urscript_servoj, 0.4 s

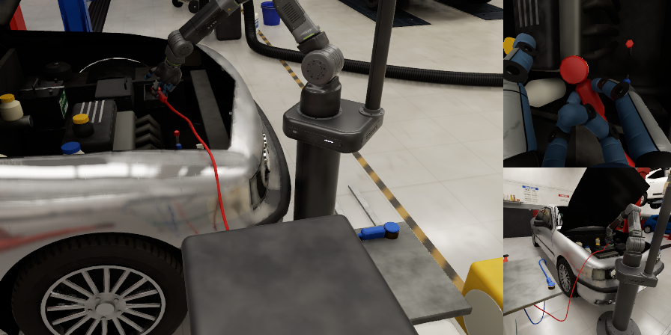R joints 87 33 26 100 123 -32 71, 217 -586 854, -2 -53 -85, 5 85 -53, 50, tips 0 -86 147, 15 3 150, 0 -21 94, -19 -2 152. Camera 1378 612 1537, -70 -47 -54, -55 84 -1
servoj([1.5119, 0.5704, 0.4515, 1.7532, 2.1381, -0.5509, 1.2447])
rq_move(171)
set_thumb([0.000, -0.086, 0.147])
set_index([0.015, 0.003, 0.150])
set_middle([0.000, -0.021, 0.094])
set_ring([-0.019, -0.002, 0.152])

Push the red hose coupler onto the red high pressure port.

servoj([1.4703, 0.7822, 0.3477, 1.6454, 2.0576, -0.5709, 1.4651])
set_index([0.006, 0.001, 0.146])
set_middle([0.000, -0.020, 0.094])
set_ring([-0.011, -0.002, 0.149])
